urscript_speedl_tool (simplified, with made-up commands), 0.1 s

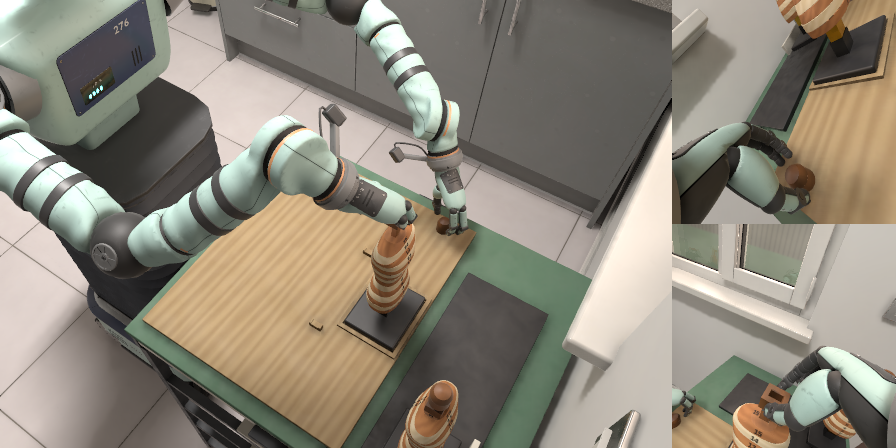R 79 663 481, 28 88 38, 83 -2 -56, 8, tips 13 25 104, 13 53 105, 5 38 53. L 206 939 667, 0 100 0, -45 0 89, 38, tips 13 -14 105, 20 -65 105, 5 -65 105. Base. Camera 983, 0 82 57, 100 1 0

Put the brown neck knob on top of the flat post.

right: speedl(in_tool([-0.015, 0.000, 0.052, 0.00, 0.00, 0.00]), a=5)
right: rq_move(255)
right: set_thumb([0.000, 0.000, 0.000])
right: set_index([0.000, 0.000, 0.000])
right: set_middle([0.000, 0.000, 0.000])
left: speedl(in_tool([0.005, 0.009, 0.055, 0.00, 0.00, 0.00]), a=5)
left: rq_move(133)
left: set_thumb([0.000, 0.000, 0.000])
left: set_index([0.000, 0.000, 0.000])
left: set_middle([0.000, 0.000, 0.000])
set_base([0.000, 0.000, 0.00])
